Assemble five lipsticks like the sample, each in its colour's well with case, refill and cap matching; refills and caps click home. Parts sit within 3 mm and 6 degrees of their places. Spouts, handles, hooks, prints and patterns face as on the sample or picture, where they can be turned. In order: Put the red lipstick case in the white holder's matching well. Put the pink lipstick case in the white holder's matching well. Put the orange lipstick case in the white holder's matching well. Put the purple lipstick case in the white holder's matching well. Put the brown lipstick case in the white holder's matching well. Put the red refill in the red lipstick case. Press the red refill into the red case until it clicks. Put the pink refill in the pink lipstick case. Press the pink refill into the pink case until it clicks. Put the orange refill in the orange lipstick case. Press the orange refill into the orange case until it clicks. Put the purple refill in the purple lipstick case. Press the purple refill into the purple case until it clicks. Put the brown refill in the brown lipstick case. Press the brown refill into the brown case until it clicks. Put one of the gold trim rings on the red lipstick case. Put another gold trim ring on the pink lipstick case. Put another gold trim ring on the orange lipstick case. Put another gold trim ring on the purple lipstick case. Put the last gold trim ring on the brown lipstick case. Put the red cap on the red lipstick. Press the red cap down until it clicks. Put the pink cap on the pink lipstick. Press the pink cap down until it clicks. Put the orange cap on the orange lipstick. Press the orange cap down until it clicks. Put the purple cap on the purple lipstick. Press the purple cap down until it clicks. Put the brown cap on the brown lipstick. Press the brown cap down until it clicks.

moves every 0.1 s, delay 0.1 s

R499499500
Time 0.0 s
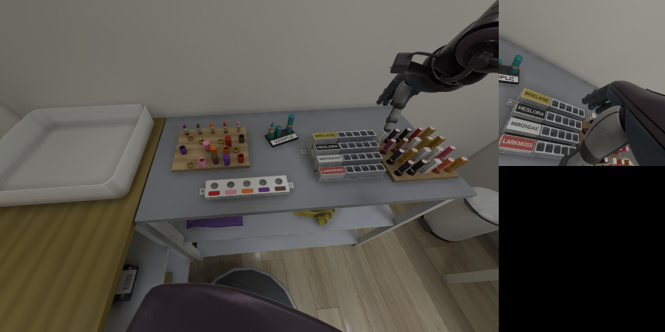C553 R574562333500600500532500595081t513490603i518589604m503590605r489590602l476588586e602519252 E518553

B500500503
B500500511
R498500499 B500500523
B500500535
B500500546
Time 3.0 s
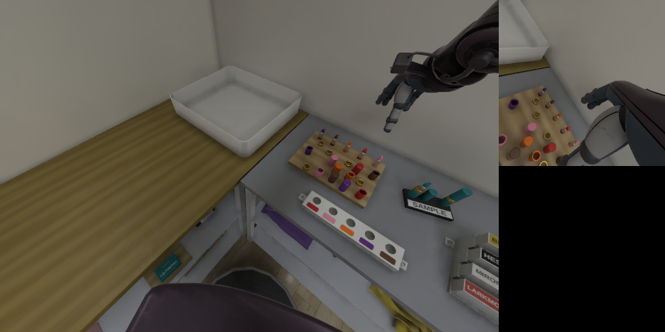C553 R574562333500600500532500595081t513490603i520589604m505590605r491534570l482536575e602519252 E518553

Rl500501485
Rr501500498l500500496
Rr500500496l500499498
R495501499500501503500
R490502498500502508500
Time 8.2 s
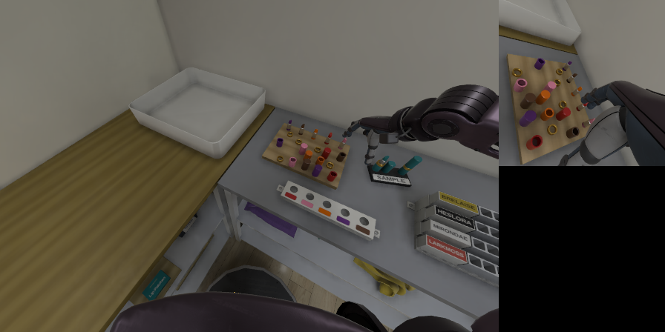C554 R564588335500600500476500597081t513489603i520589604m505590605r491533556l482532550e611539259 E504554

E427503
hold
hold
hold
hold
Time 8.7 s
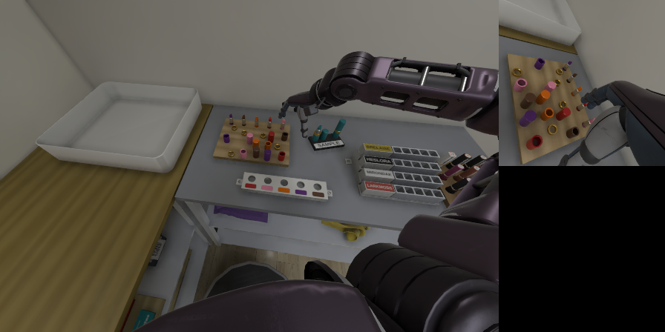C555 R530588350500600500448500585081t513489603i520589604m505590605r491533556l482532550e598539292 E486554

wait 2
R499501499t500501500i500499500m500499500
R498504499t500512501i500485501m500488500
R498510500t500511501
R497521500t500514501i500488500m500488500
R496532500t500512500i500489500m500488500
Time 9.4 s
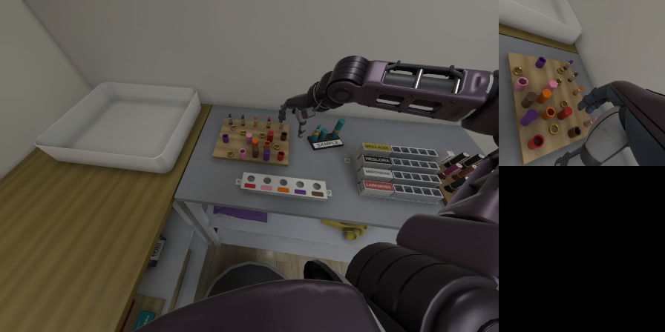C555 R529591350500600500447500585065t513500604i520575605m505579605r491533556l482532550e598540293 E486554

R495542500t500513500i500488500m500488500
R495547501t500507500i500495500m500489500
R495545501t500504500i500496500m500495500
R496538500500500500500t500503500m500496500
R497527499t500503500
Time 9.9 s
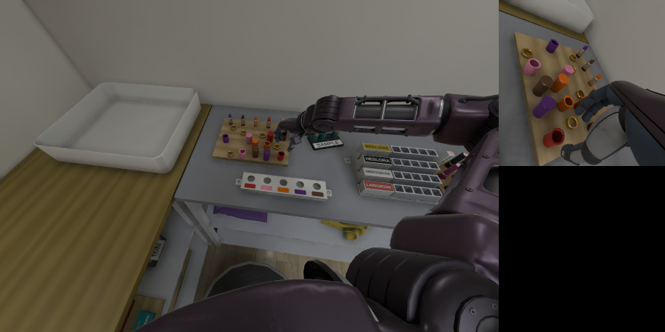C555 R527611351500600500447500585039t513513605i520564605m505564605r491533556l482532550e595546298 E486554

R498517499t500504499i500498499m500497499e497504504
R498508499t501513498i499493499m500493498r500500498l501501498
Rt500501500i501500500m500501500r500501500l501500500
Ri500502501m500502501
Rr500500501
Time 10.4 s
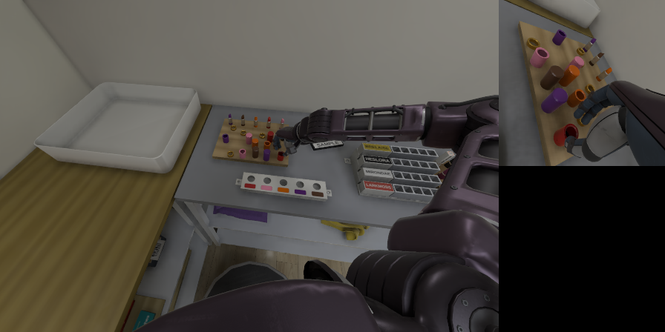C555 R527618351500600500447500585027t513520604i520560605m505560605r491534555l482533550e593548300 E486554

hold
R500502500
R500507500t500499500
R500511500
R499512499
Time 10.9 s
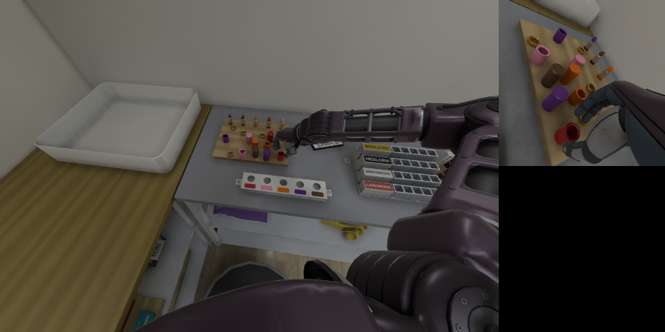C555 R527620351500600500447500585033t513516604i520563606m505562605r491534556l482532550e593549300 E486554

R499509499
R499505499
hold
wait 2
Rt500505500i500494500m500495500
hold
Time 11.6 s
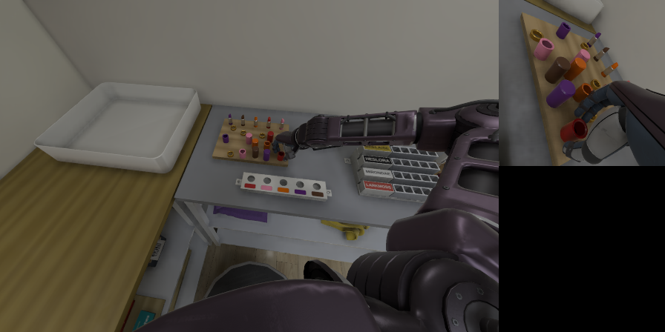C555 R527623351500600500447500585034t513516604i520563606m505562605r491534556l482532550e592551301 E486554

Rt500505500i500493500m500495500
Rt500504500i500493500m500495500
Rt500504500i500493500m500495500
Rt500499500i500497500m500494500
Ri500499499m500494500
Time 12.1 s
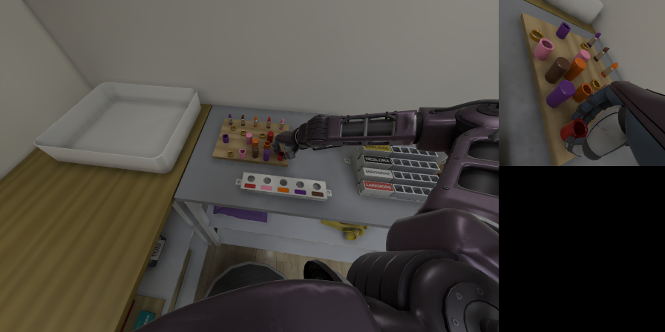C555 R527623351500600500447500585020t513521605i520554606m505555606r491534556l482532550e592551301 E486554

Rt501506499i500495499m500498499r500500499l500500499
Rt501514497i499493498m500498498r500500498l500500498
Rt501511498i499495499m500500499r500500497
R499496499t501511497i499494498m500497498l501500498
R499491499r500500498l501500498
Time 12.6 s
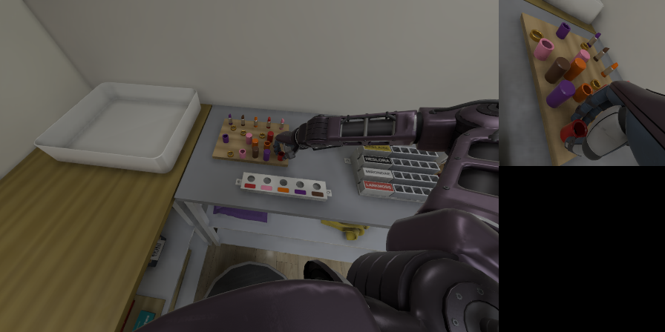C555 R527623351500600500447500585018t513522605i520552606m505553605r491534554l482532549e592551301 E486554

R495482497500499500500m500496498r500500498
R490472492500498500500t501511498i499493498r500500498l500500498
R479469483500496500500r500500498l500500498
R468476473500494500500r500500498e491488507
R459489467500493500500t501512497r500500498l500501498
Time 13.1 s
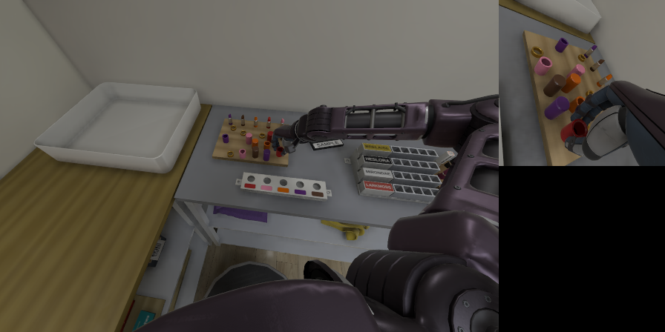C555 R523613348500600500445500584018t513522605i521552606m505553605r492533551l482533546e593547300 E486554

R456503465500492499500t501513496i498492497m500495498r500501498
R459514467500492500500t501514496i498491497
R465521471500493500500r500501499l500501499
R475522479500495500500t502514496r500501499
R485519487
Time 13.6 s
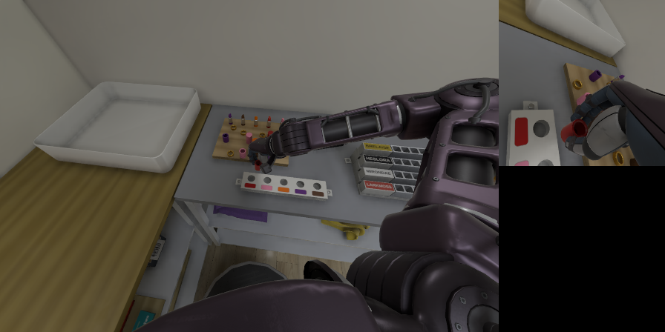C555 R504615333500600500435500576017t512522604i521551606m506553605r492534549l482534544e583548309 E486554

R493513494
hold
Rr500501499l500501499
hold
hold
R499500499499500501500
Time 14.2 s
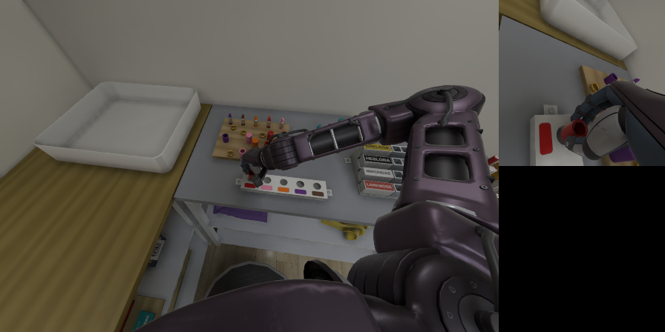C555 R500620329500600500433500575017t513523604i521551606m506553605r492535547l482535543e579552312 E486554

R499501499498500503500
R499502499497500503500
R500504500e501499500
R500506500
R499506499
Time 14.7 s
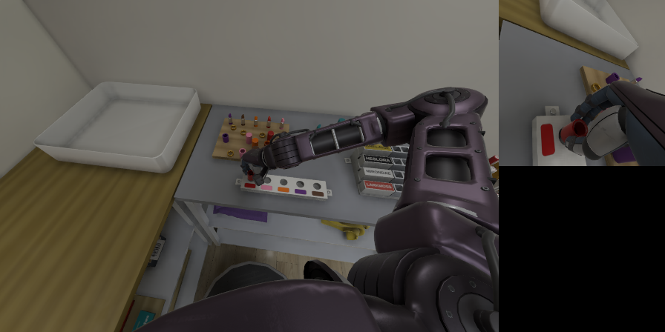C555 R500621329497600497433500575017t513523604i521551606m506553605r492536547l482535542e580552312 E486554

R499506499
R499506499
R499506499
R499506499
R499504499
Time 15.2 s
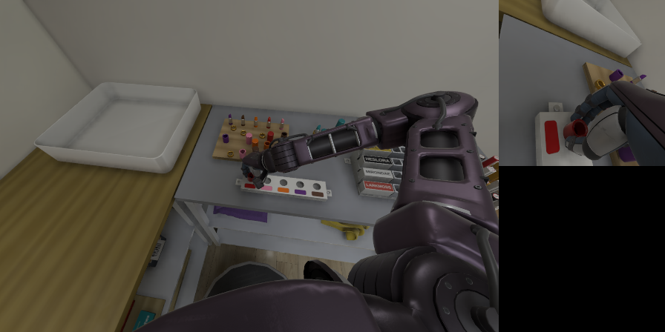C555 R500625329497600497433500575017t513523604i521551606m506553605r492536547l482535542e579554312 E486554

hold
hold
Rt502509498i499494498m500497499
Rt500502500i500499500m500499500
Rt500499500i500502500m500502500
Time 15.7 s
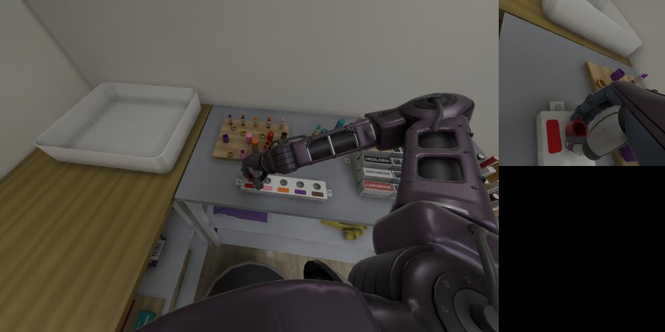C555 R500626329497600497433500575017t513522604i521551606m506553605r492536547l482535542e579555312 E486554

Rt500497500i500504500m500504500
Rt500494500i500509500m500507500r500500501l500500501
Rt500492499i500513499m500510500r500500503l500499503
Rt500492499i499512499m500509500r500499503l501498505
Rt500496499i499508499m500507500r500498505l500499503
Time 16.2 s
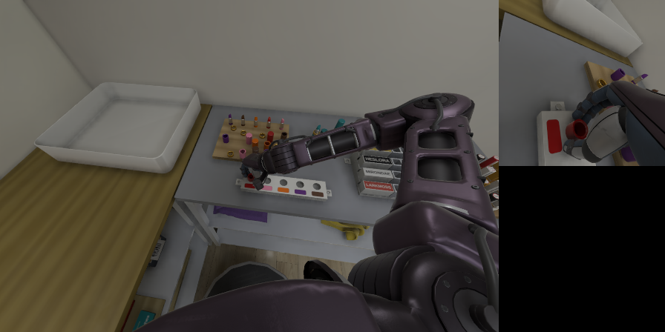C555 R500626329497600497433500575030t513516605i521559605m506559605r492536548l481535544e579555312 E486554

R500498500t500502500i499500500m499505500r500499504l501498503
R499493501i500497501m499504501l501499502
R498487503t500503501m500500501r500500502l501499502
R496483508501502499500m500497501r500500502
R495482513501503499500i500499500m500496500l500500501
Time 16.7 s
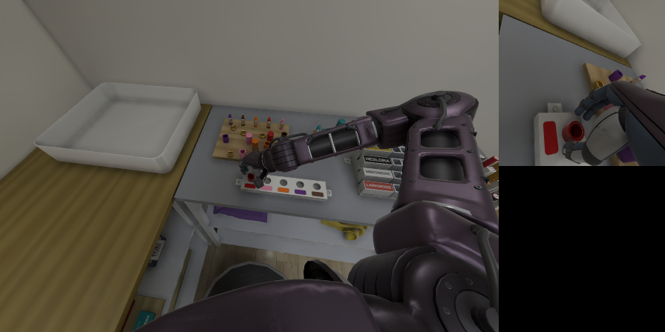C555 R500624330497600497433500575037t513515604i520564605m505567605r492534554l482533548e579554312 E486554

R493484519501504499500m500497500l500500501
R493488521501504499500
R493491522500505499500e490490506
R492493523500505499500e487491507
R492494524501505500500e488493506
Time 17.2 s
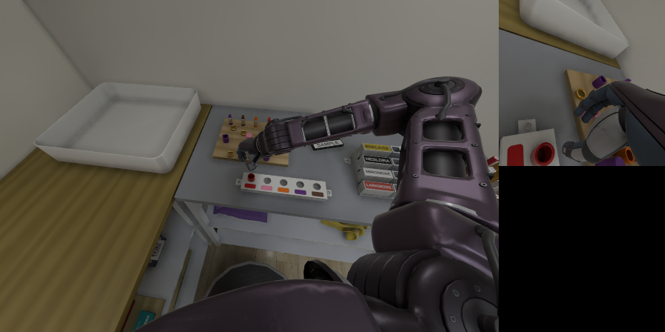C555 R497617339499600498438501579034t513516605i520563605m505563605r492534555l482532550e575549314 E486554

R492496523501505500500
R492499523501505499500
R492501522501505499500
R494505517
R496507511501502500500
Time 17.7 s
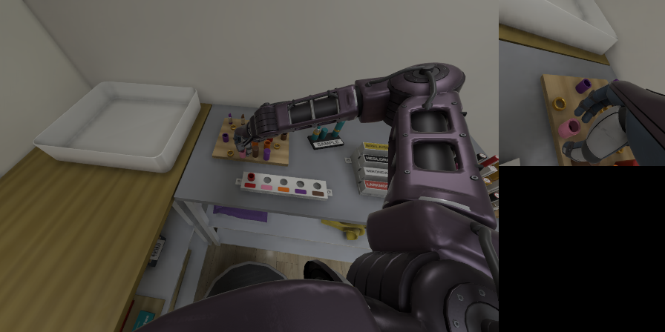C555 R494615351500600499446501584034t513516605i520563605m505563605r492534555l482532550e568546318 E486554

hold
hold
hold
hold
hold
R499502499
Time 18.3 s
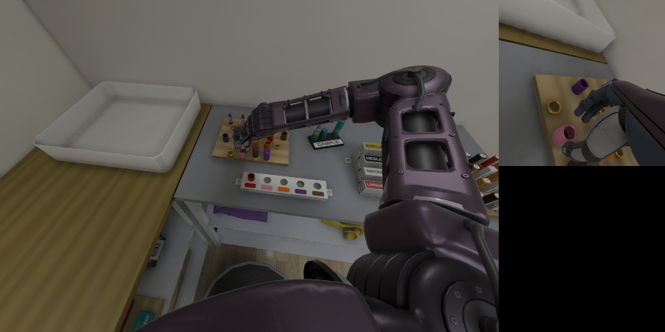C555 R493617354500600500447500585034t513516605i520563605m505563605r492534555l482532550e567547319 E486554

R499505499
R499509499
R500512499
R500511499
R499507499
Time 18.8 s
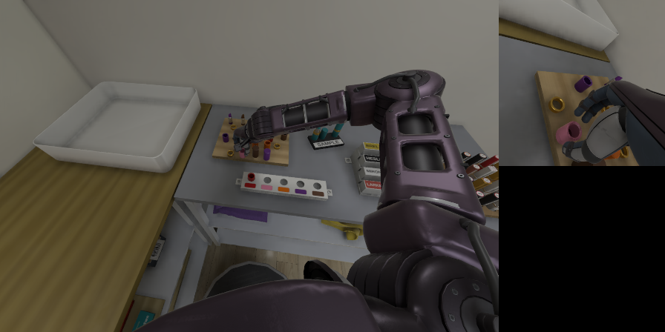C555 R493620354500600500447500585034t513516605i520563605m505563605r492534555l482532550e566550319 E486554

R499503499
hold
hold
hold
Rt500505500i500495500m500495500
hold
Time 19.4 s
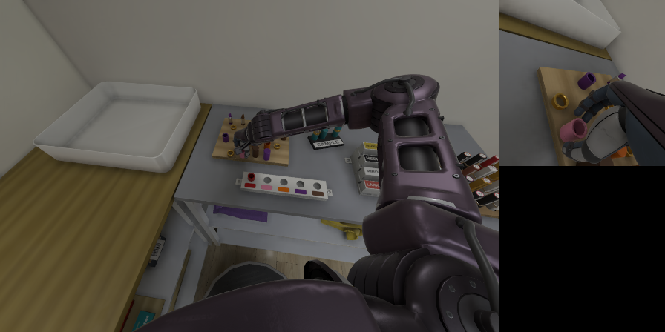C555 R493622354500600500447500585034t513516605i520563605m505562605r492534555l482532550e566551319 E486554

Rt500505500i500495500m500495500
Rt500505500i500495500m500495500
Rt500505500i500495500m500495500
Rt500505500i500494500m500495500
Rt500501500i500498500m500499500
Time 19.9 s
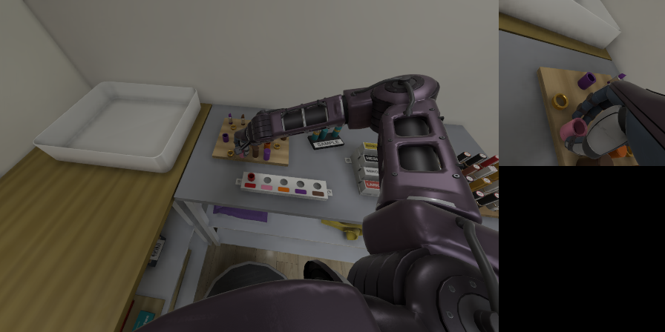C555 R493622354500600500447500585020t513522605i520555606m505555606r492534555l482532550e566551319 E486554

Rt500507498i499497499m500497499
Rt501512496i499495498m500495497r500500498l500501498
Rt501516495i499493498m500494497l501500498
R500497498t501514496i499493498r500500497l501500498
R502491496500499499500t501514496i499492498m500493498l500500498
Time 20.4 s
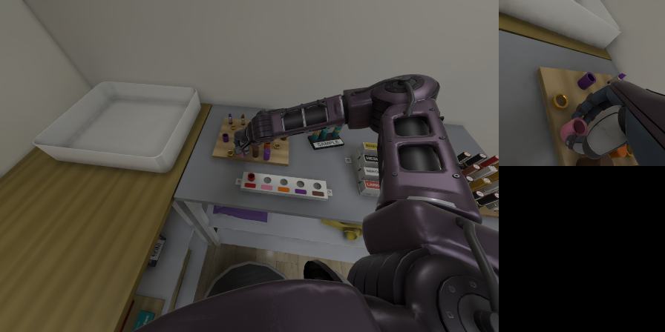C555 R493622354500600500447500585017t513524604i520554606m505554605r492534553l483533548e566551319 E486554

R508486488500496499500r500500498l500500498e513489494
R517484477500492500500r500500498l500500498e526487487
R527487465500487500500e536488480
R533491457500484500500r500500498l500501498
R535498454500483500500
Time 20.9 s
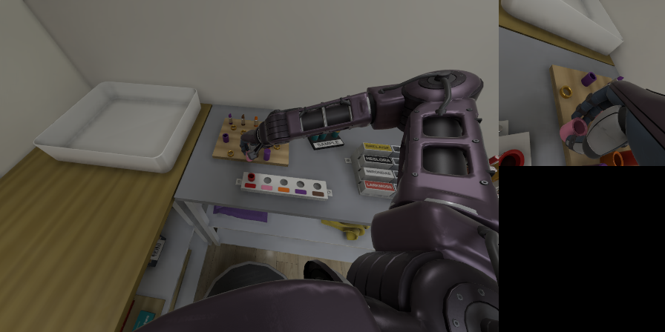C555 R501617344500600500437500577017t513524604i521554606m505553605r492534550l482533545e575547315 E486554

R532505456500484500500r500500498
R524508466500488500500e532511472
R515510478499492500500e520512481
R507509489499496499500r499501499l500501499
R502505496
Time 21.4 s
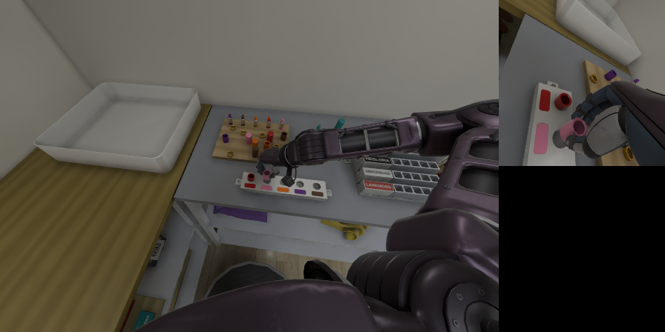C555 R513620328500600500422500563017t513524604i521554606m505553605r492534548l482534544e592550301 E486554

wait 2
Rr500501499
hold
R500501500500500502500
R501502500501500503500
R501504499
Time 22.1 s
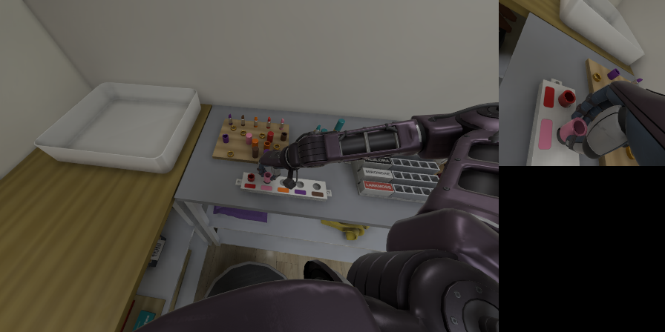C555 R514621327500600500422500562017t513524604i521554606m505553605r491535547l482535543e593551300 E486554

R500505499
R499505499
R498506500
R499506499
R499506499
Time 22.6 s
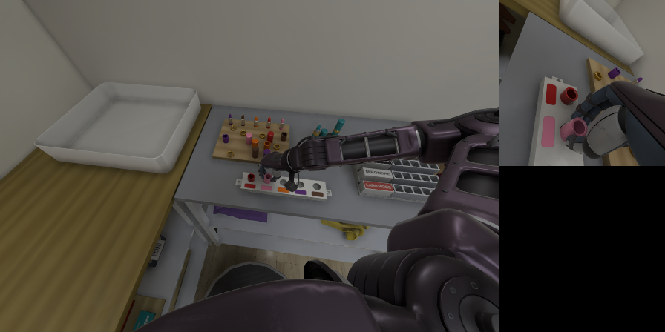C555 R514623327498600501422498562017t513524604i521554606m505553605r491535547l482535543e594553300 E486554

R499506499
R499506500
hold
hold
hold
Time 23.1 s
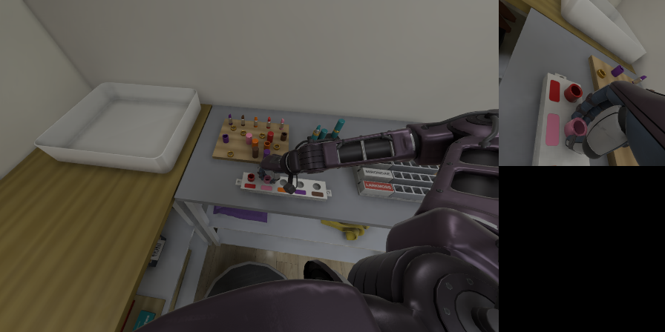C555 R514626327498600501422498562017t513524604i521554606m505553605r491535547l482535543e593555300 E486554

Rt501507499i499496499m500497499
Rt499500500i500499500m500499500
Rt500498500i500502500m500502500
R500501499t500496500i500504500m500504500
Rt500491499i500509499m500509499r500500501l500500501
Rt500490500i499508499m500509499r500498503l501498502
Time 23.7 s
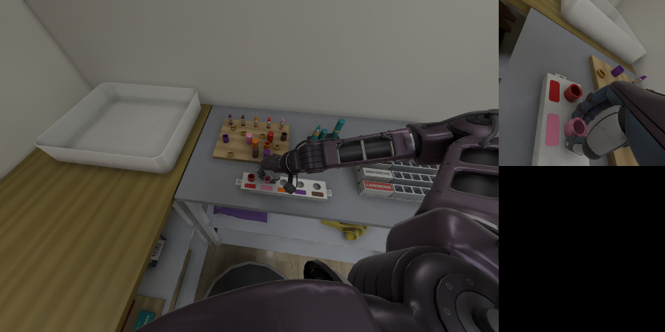C555 R514626327498600501422498562021t513523604i521556606m505556606r491535547l482535543e593555300 E486554

Rt500490500i499504500m500505500r500499505l500499504
Rt500493500m500501500r500499503l500499503
R499498500i500499500
R499493501r500500502l500500501
R499485508500501500500t500501501l500500501
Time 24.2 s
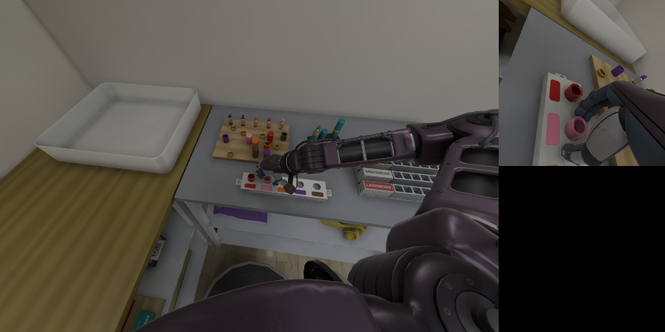C555 R514626327498600501422498562038t513512604i520563606m505563605r492534551l482533547e593555300 E486554

R500477517500503500500t500504501l500500501
R500475530500506500500t500505500r500500502l500500501
R500477541500509499500l501500501e491482509
R501482549500511499500r500500502l501500501e486483513
R501488553500511499500l501500501
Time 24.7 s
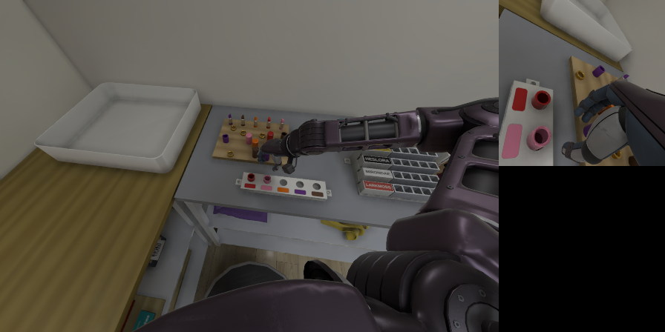C555 R514616338498600501426498568035t513516604i520562605m505563605r492534554l482533548e591549302 E486554

R501496551500511499500l500500501
R501504545500510499500
R500509532500507499500
R500511518500504499500
R500509507
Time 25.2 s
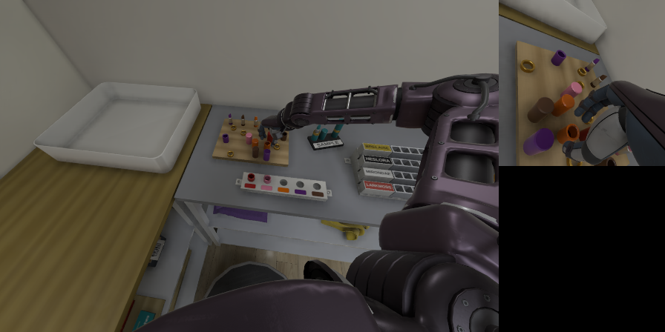C555 R515615361500600499439500579034t513516604i520562605m505563605r492534555l482533549e582546309 E486554

hold
R499501499501500500500
hold
hold
R500504499
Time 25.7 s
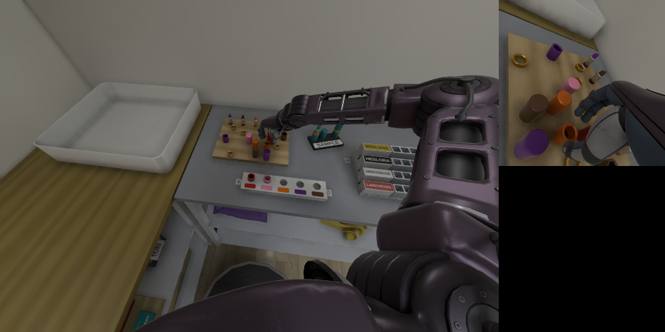C555 R515618363500600500440500580034t513516604i520562605m505563605r492534555l482533550e581547311 E486554

R500509499
R499512499
R499512499
R499508499
hold
